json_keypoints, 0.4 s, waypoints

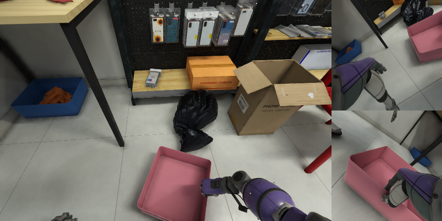R 428 -220 118, 0 0 -100, 27 96 0, 0, tips 15 37 124, 21 50 124, 2 48 125, -13 46 122. L 300 321 283, -17 0 -99, -99 1 17, 96, tips 15 12 123, 21 -106 124, 4 -106 125, -13 -107 122. Base. Head -5 48. Camera 276 -7 920, 67 -6 -74, -9 -100 0
{"right": {"points": [428.1, -220.0, 237.8, 425.3, -229.7, 117.8, 430.6, -210.4, 117.8], "thumb": [15.0, 36.8, 123.5], "index": [20.7, 49.5, 124.2], "middle": [2.4, 47.8, 124.8], "ring": [-12.5, 46.3, 121.5]}, "left": {"points": [320.5, 321.0, 401.2, 242.6, 321.6, 293.0, 356.9, 321.0, 273.0], "thumb": [15.0, 12.0, 123.1], "index": [21.1, -105.7, 124.2], "middle": [4.0, -106.2, 125.3], "ring": [-12.5, -106.9, 121.5]}, "base": [0.0, 0.0, 0.000], "head": [-0.086, 0.838]}

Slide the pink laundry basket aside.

{"right": {"points": [427.2, -220.0, 233.8, 425.2, -229.7, 113.8, 430.6, -210.5, 113.8], "thumb": [15.0, 35.4, 123.7], "index": [20.5, 50.6, 124.3], "middle": [3.4, 48.8, 124.8], "ring": [-12.6, 47.2, 121.6]}, "left": {"points": [319.4, 320.6, 402.0, 241.6, 321.3, 293.7, 355.9, 320.6, 273.8]}, "base": [-0.2, 0.0, 0.000]}
